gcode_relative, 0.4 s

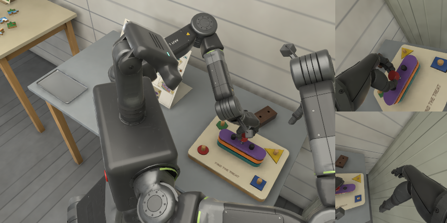R 455 -113 459, 0 0 -100, 100 0 0, 96, tips 15 -12 123, 21 106 124, 4 106 125, -13 107 122, -28 104 102. L 423 60 149, 1 1 -100, -99 -13 -1, 25, tips 15 -26 124, 24 -66 126, 7 -66 126, -10 -42 56, -22 -42 51. Base. Camera -47 -445 1010, 19 62 -76, 96 -28 1

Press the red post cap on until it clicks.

T1 G91 G1 X0.4 Y0.0 Z-0.2
T2 G91 G1 X1.1 Y-0.3 Z-16.2 A-0.1 B-0.3 C0.0 S10.3
